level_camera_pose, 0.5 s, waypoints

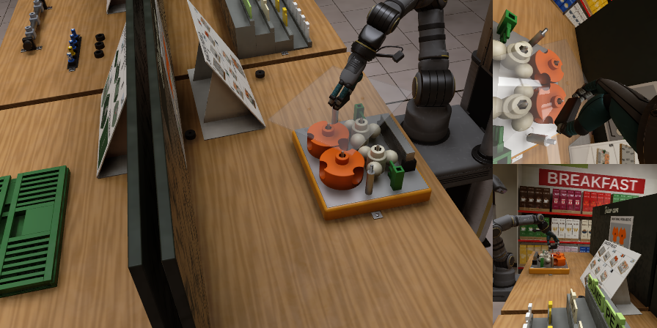R 192 763 1076, -20 96 17, -64 0 -77, 55, tips 12 7 105, 17 74 105, 3 75 105. Base. Camera 949, -5 67 74, 100 8 0
R548691519480596517436500423055t500500500i500500500m500500500 B500500500

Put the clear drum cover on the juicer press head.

R554691506474597501493500400040t500522497i500486500m500493499
